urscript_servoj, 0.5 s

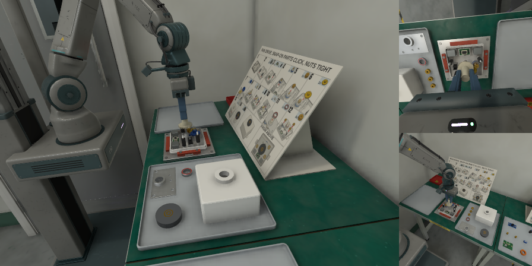R joints -36 25 -63 122 30 50 -45, 443 -112 113, 1 0 -100, -1 100 0, 18. Torso joints 448. Base. Camera 447 -750 376, 6 88 -47, 99 -11 -9
servoj([-0.6361, 0.4350, -1.1021, 2.1303, 0.5149, 0.8665, -0.7849])
rq_move(213)
set_torso([0.448])
set_base([0.000, 0.000, 0.0000])

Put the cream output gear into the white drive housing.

servoj([-0.6061, 0.4546, -1.0699, 2.1414, 0.5424, 0.8395, -0.8078])
rq_move(255)
set_base([0.000, 0.000, 0.0001])
